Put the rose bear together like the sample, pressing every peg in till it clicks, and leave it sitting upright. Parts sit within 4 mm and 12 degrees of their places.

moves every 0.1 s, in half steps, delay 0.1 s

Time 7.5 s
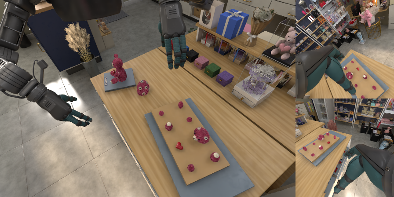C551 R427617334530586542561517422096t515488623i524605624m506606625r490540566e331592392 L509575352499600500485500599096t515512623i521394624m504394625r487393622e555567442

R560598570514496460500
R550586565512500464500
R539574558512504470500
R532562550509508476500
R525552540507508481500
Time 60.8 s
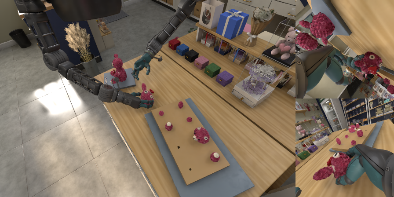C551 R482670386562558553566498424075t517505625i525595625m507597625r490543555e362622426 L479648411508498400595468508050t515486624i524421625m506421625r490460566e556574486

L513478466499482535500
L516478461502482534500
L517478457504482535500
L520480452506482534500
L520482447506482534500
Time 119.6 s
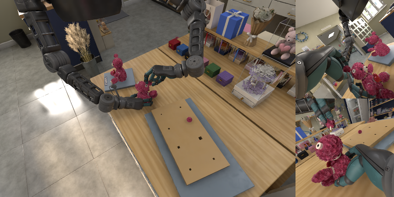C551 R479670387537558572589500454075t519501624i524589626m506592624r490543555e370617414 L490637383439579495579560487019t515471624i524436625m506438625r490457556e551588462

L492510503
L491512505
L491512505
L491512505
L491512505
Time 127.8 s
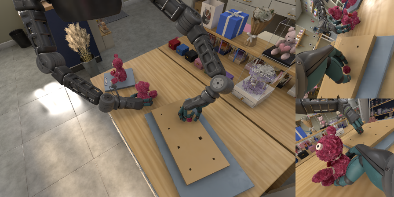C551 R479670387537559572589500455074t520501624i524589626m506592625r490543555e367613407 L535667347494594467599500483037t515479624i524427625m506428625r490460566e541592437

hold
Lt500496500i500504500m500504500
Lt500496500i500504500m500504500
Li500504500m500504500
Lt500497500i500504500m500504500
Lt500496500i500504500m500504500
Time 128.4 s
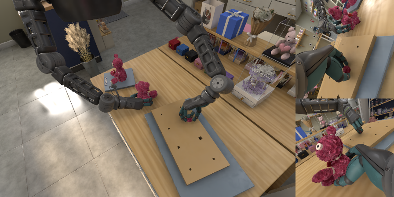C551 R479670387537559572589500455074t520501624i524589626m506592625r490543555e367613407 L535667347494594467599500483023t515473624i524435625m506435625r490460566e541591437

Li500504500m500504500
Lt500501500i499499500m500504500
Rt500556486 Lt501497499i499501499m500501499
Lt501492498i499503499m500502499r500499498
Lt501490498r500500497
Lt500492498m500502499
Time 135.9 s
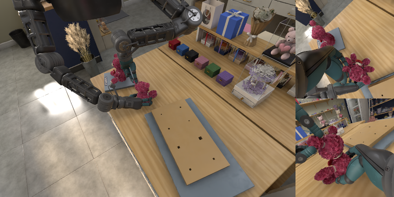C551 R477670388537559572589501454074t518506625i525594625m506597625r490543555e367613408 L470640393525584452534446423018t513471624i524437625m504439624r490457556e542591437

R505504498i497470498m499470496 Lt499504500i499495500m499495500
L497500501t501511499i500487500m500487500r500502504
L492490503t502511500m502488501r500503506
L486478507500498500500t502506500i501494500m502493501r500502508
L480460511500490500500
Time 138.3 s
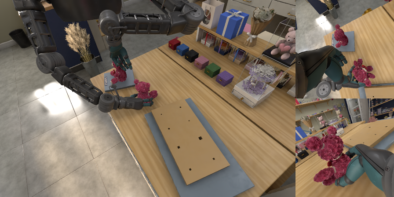C551 R478670387537559572589500454082t518502624i525597625m505599625r490543555e367613407 L464621397539584462555445437041t515481624i524425625m506426625r490460566e539583424

Rt498480497i499508499r500497506
Rt498488499i499506499m501505500r500498508
Rt498499501m501501500
Ri500499501r500500505
Rt500504501m500498500
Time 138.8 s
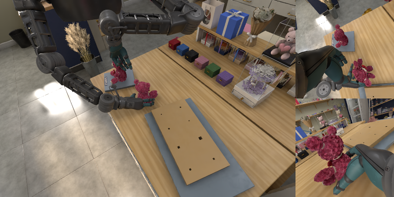C551 R478670387537559572589500454096t515486623i524606624m506607625r490541563e367613407 L464621397539584462555445437041t515481624i524425625m506426625r490460566e539582424

Rt500502501
Rm500498500
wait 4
R495498491
R489496482
R481490465
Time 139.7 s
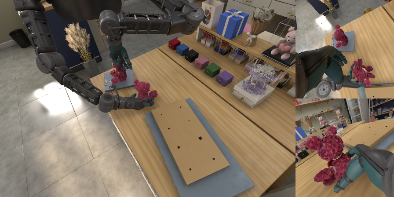C551 R478669387537559572589500455096t515489623i524602625m506605625r490540566e367613407 L464621397539584462555445437041t515481624i524425625m506426625r490460566e539582424

R475484453
R468476439
R464474430
R465474433
R470478445
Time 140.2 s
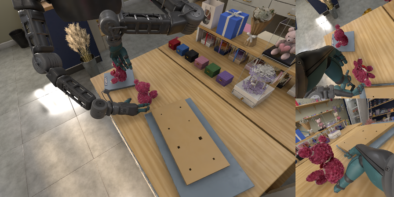C551 R470664372537559572589500454096t515489623i524602625m506605625r490540566e365608401 L464621397539584462555445437041t515481624i524425625m506426625r490460566e539582424

R483486466
hold
hold
hold
hold
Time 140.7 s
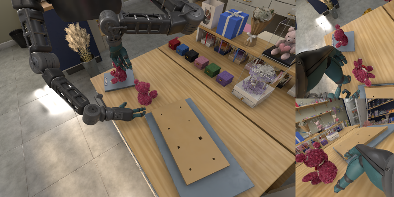C551 R467662366537559572589500454096t515489623i524602625m506605625r490540566e366607399 L464621397539584462555445437041t515481624i524425625m506426625r490460566e539583424

hold
hold
hold
hold
hold
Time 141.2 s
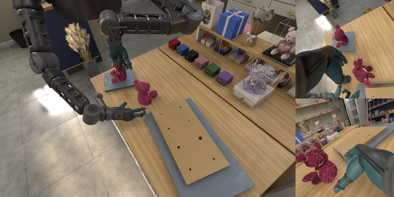C551 R467662366537559572589500454096t515489623i524602625m506605625r490540566e366607399 L464621397539584462555445437041t515481624i524425625m506426625r490460566e539583424

hold
hold
hold
hold
hold
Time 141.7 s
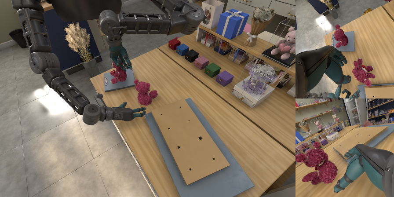C551 R467662366537559572589500454096t515489623i524602625m506605625r490540566e366607399 L464621397539584462555445437041t515481624i524425625m506426625r490460566e539583424

done
